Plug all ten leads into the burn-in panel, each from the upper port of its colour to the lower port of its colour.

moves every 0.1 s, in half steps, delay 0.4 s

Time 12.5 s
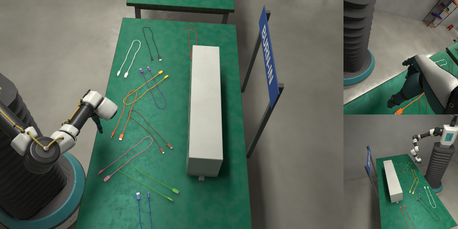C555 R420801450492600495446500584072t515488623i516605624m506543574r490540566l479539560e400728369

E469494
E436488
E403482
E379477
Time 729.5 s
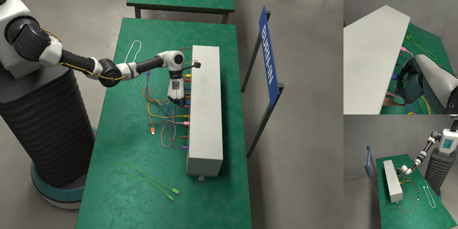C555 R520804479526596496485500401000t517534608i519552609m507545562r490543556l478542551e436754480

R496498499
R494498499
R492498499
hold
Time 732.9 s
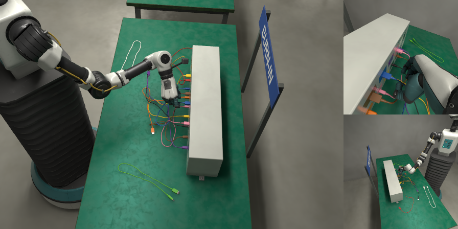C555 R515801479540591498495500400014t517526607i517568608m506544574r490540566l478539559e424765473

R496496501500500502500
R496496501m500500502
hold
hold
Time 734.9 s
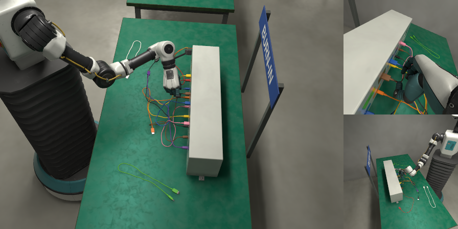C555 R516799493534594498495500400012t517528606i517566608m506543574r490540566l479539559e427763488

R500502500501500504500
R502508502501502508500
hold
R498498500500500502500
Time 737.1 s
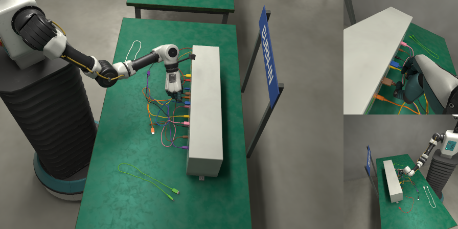C555 R518802489530595497492500400012t517528606i517566608m506543574r490540566l479539559e430761486

R503502477500504500500
R503504477500504500500i500500501
R505500479
R500500486
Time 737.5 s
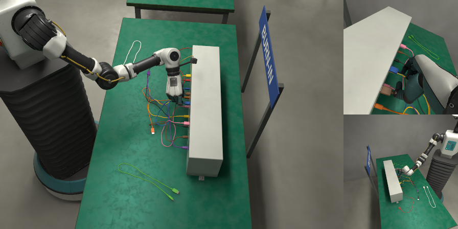C555 R519803484530595497489500401012t517528606i517566607m506543574r490540566l479539559e431761483

hold
R496496501
Rt500505500i500495499
hold
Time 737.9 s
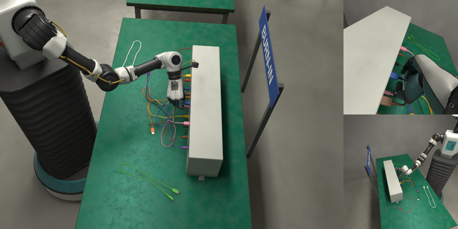C555 R520805479530595496487500401012t517528606i517566608m506543574r490540566l479539559e432761480

Ri501495500
Rt500498500i500495500
hold
Ri500495500
Ri500495500
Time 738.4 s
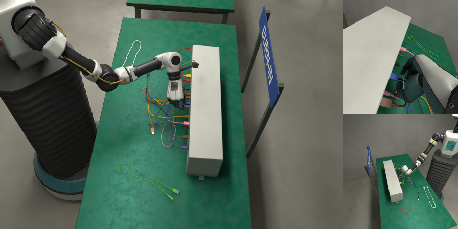C555 R520805479530595496487500401008t517530606i518563608m506543574r490540566l479539559e432761480

Ri500495500
Ri501495500
Rt501503499i501498499m500500499
Rt501511496i502492495m500500497r500501498l500500498
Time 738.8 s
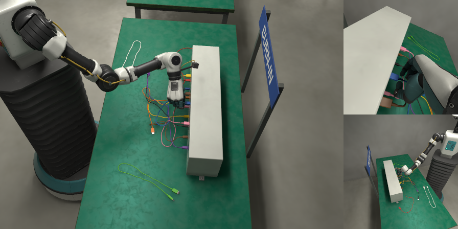C555 R520805479530595496487500401007t517529607i518558608m506543574r490540566l479539559e432761480

Rt502518492i503486490r500500497
Rt502521489i503483487m500500497l501500497
Rm500500497r500500497
R497498496500502500500t502521487i504481485m500500497r500500497l501501498
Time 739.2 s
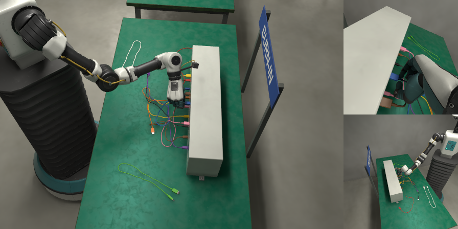C555 R520805479530595496487500401004t517529606i519553608m506543574r490540566l479539559e432761480

Rm500500497r500500497l501500498
Rm500500497r500500497l500500498
hold
Ri505480484m500500497r500501497l500500498
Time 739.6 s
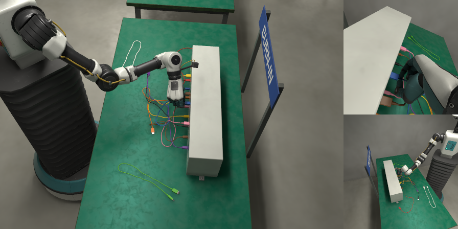C555 R520804479530595496487500401000t517533607i519553608m506544570r490540563l479539556e432761480

hold
R497498496
R498496498t503520486m500501498r500501498l500501499
R498496500t501511494i502489493m500500499r500500499
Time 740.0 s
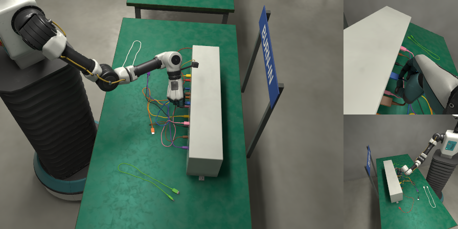C555 R520804479530595496487500401000t517534607i519553608m506544567r490540560l479540554e432761480

Rt500500499i500499500m500500501r500500501l500500501
Rt500498500i500502500l500499501
Rt500495501i499504500r500500501
Rt499490499i498514499m500500502r500500502l500500502
Rt500493499i498515499m500499505r500498503l501500504
Rt500499498i499510499m500500506r500498503
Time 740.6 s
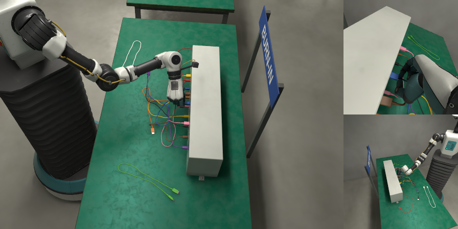C555 R520804479530595496487500401000t517533608i519553609m507544565r490541558l478540553e432761480

Ri500502500m500500506r500498503l500499504
R492486501t500503500m500500504r500500502l500500502
R486472502i500498500r500500502l500500502
R483466519500496498500
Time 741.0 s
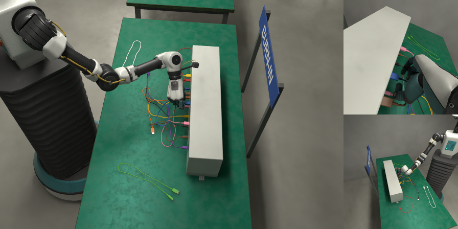C555 R520804479530595496486500401014t517525607i518565608m507543567r491540560l478540555e433760480

R481478549499490494500m500500501r500500502l500500501
R484494569499488492500r500501501
R490504566499490494500
R495506547499494496500r499501501
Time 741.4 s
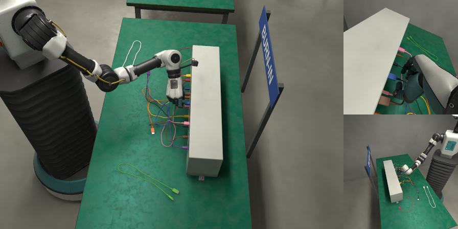C555 R519801480530595496487500401012t517528607i517566608m507543573r491539563l479539559e432761480

R497504523
hold
hold
hold
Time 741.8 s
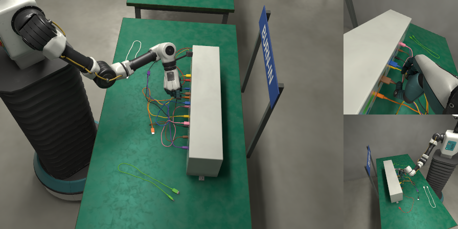C555 R516800492534594498494500400012t517528607i517566608m507543574r491540565l478539559e428763486

hold
hold
R506502501500504502500
R514510500501508504500
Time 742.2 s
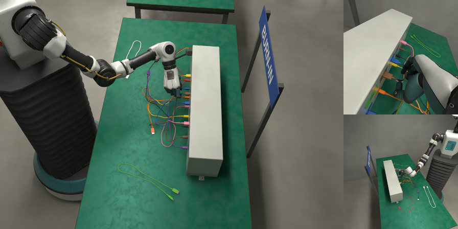C555 R517801493535594498494500400012t517528607i517566608m507543574r490540565l478539559e428762488

R520512499501512506500
R516512498501510506500
R510504499501506504500
hold
hold
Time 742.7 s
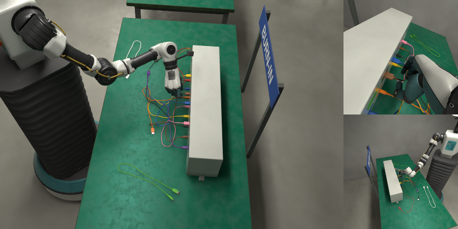C555 R518802494533594497492500400012t517528607i517566608m507543574r490540566l478539559e430761490

Rt501505500i501495500
hold
Rt500504500i500495500
Rt500498499i500495500
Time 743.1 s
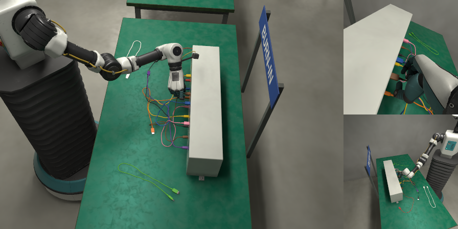C555 R521805493530595496487500401012t517528607i517566608m507543574r490540566l478539559e434757492

Ri500495500
Ri501495500
Ri501495500
Ri501495500
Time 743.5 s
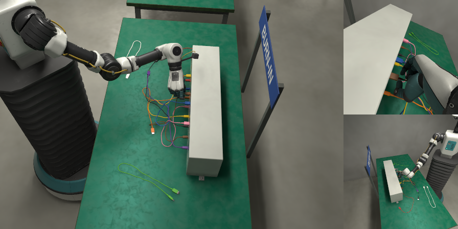C555 R521804493530595496487500401006t518531607i518561608m507543574r490540566l478539559e434757492

Ri500495500
Rt500505499i500496498m500501499
Rt501513495i502490493m500500497r500501498l501500498
Rt502520491i504485488m500500497r500500497
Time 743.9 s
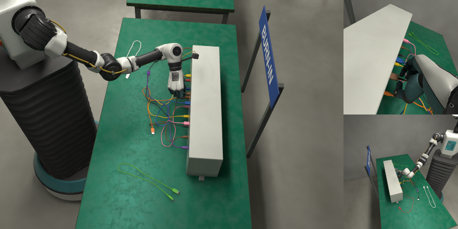C555 R521805493530595496487500401006t518529606i519556608m507543574r490540566l478539559e434757492

Ri504484488m500500497l501501497
Rt502519489i504482486m500500497r500500497
Rt503521487i505480485m500500497r500500497l501500498
Ri505479484m500500497l500500498
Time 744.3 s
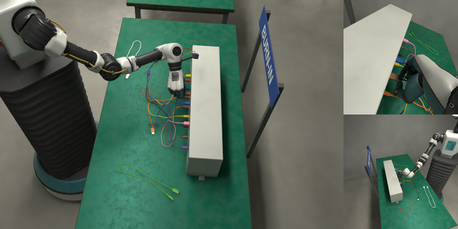C555 R521804493530595496487500401002t517532606i519552608m507544573r490540565l478539559e434757492

Rt503521486m500500497r500500497l500500498
hold
R498498498t503522486i505479483m500500497r500501497l500501498
R500496500498502502500
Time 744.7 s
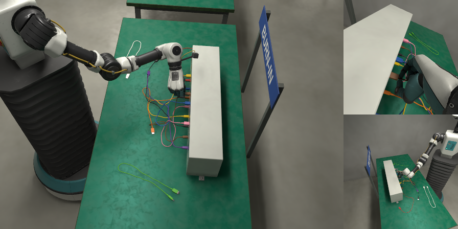C555 R521804494530595496487500401000t518533607i519553609m507543569r490540561l479540556e434757492

R504494499501502504500
R508494499501502504500t503522485i505478482m500501498r500501499l500501498
R510492499502502502500
R512492500504504497500
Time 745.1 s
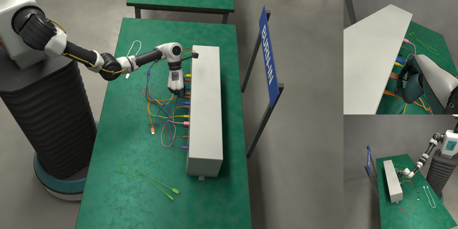C555 R521804494530595496487500401000t518534607i519553609m507544565r490540558l478541553e434757492

R512494500501504496500r500501499
R514496498493500493500
R514496498493496495500
R516494496504494499500
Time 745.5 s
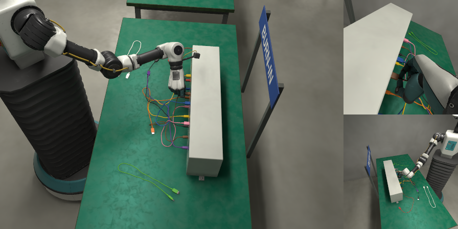C555 R521804494528596497487500401000t517534607i519553610m507544563r490541557l478542551e436755493

R516494496507496503500
R516492498499500504500
R516492500494504501500
R514494500497504496500
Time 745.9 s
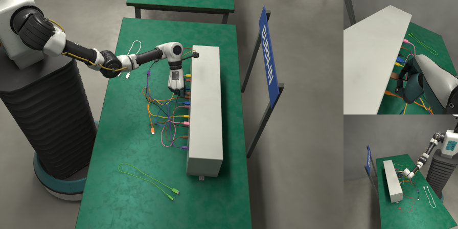C555 R521804494530595495487499401000t517534607i519553610m507545563r490542556l478542551e435755494

hold
R516494498501500496500
hold
hold
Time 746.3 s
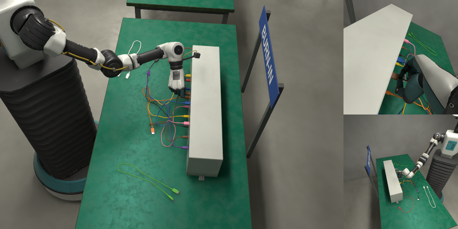C555 R521804494527596495487499401000t517534607i519553610m507545563r490542556l478542551e436754494

R510496499
R504496497
R500498498
R496498499
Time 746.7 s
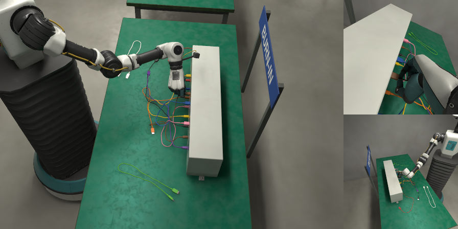C555 R521804494529596496487500401000t517534607i519553610m507545563r490542556l478542551e436755494

R496498499
R493498497
hold
hold
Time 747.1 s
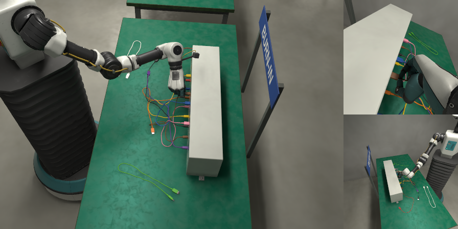C555 R521804494529596496487500401000t517534607i519553610m507545563r490542556l478542551e435756493

R498498498500504502500
R498496500500506502500
hold
hold
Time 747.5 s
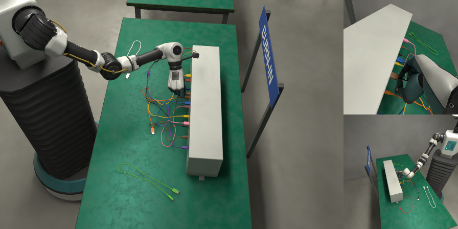C555 R521804494530595496487500401000t518534607i519553610m507545563r490542556l478542551e434756493

hold
Rt503520487i505481484m500500501l500500501
Rt501510493i502493492m500499505r500499504
Rt500498498i499508497m499501507r500498508l500499504
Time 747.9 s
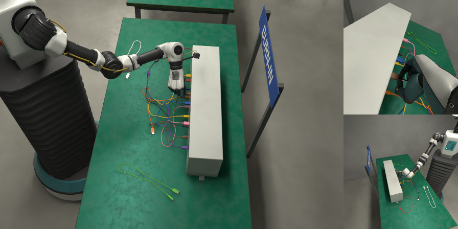C555 R521804494529596496485500401000t517534607i519553610m507545563r490542556l478542551e435755494

R498496498t500492501i498514499m499500506l501498505
Rt500490502i498514500m500500506
Rt500493501m500500502r500500502
Rt500498499i500502500m500499504r500500502l500500502
Rt500501499
R494492501500500498500l500500502
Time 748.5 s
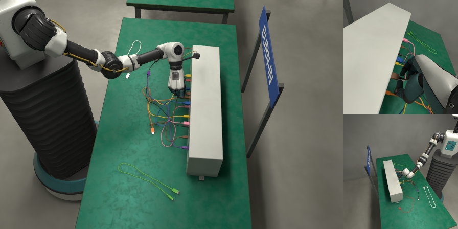C555 R521804494528596496484500401009t518530607i518563608m506544570r490540563l478540555e435755494

R486482500499498496500
R480478501499494492500
R476482500498488486500l501500501
R476490500498486484500
R480494499498488486500l500499501
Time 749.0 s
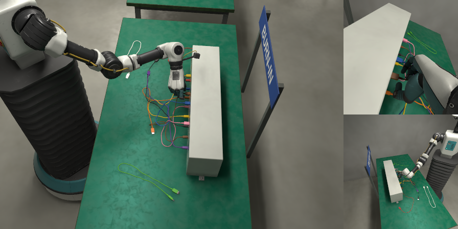C555 R521804494529596496484500401014t518526607i518567608m506543574r490540566l478540558e435755493

R488494500499492490500
hold
hold
hold
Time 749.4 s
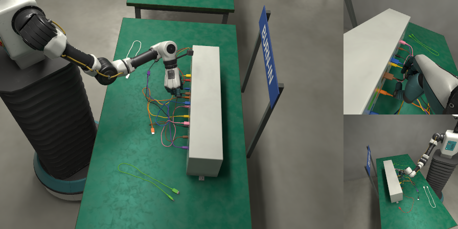C555 R517801494536593497491500400014t518527607i518567608m506543574r490540566l479540559e428762489

R485494496t500499500i500501500
R474492490
R470492486
R476492487
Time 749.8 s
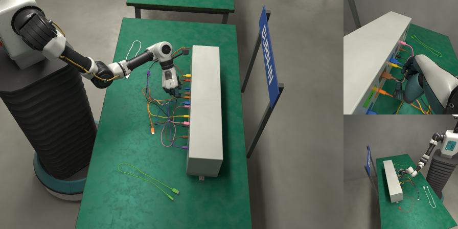C555 R516801494540591497495500400014t517527607i518567608m506543574r490540566l478539560e425764487

R485494492
hold
hold
hold
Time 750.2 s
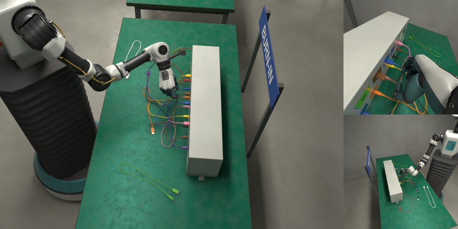C555 R512800492541591498495500400015t517526607i518568608m506543574r490540566l478539560e422766485

B501501499
B502505497
B504511494
B506517491
B509523488
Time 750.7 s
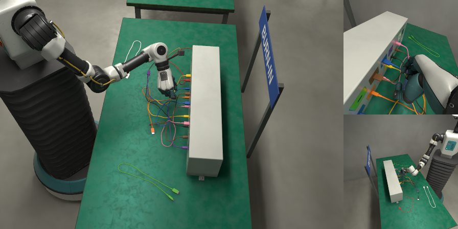C555 R511800491540591497495500400015t517526607i518568608m506543574r490540566l478539560e421767484

B511528485
B514533482
B516538479
B517543476
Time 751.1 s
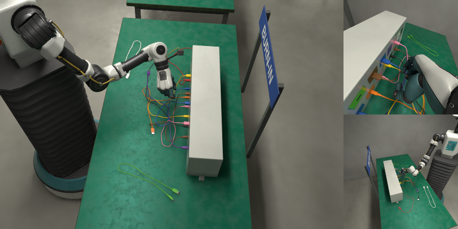C555 R509800492540591497493500400015t517526607i518568608m506543574r490540566l478539560e419767487

B519547474
B521551472
B522554470
B524558468
